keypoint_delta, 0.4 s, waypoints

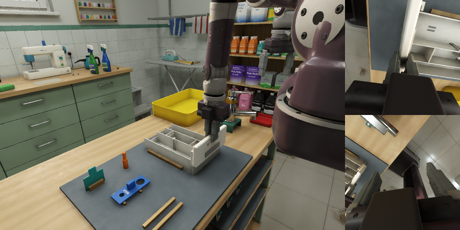R 391 166 772, -1 100 1, 99 1 15, 94. L 125 343 599, 0 100 0, -75 0 66, 14. Base. Camera 473, -1 40 92, 100 3 0

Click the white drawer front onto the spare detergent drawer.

R500500499 L501520501509500489487500507 B500500500
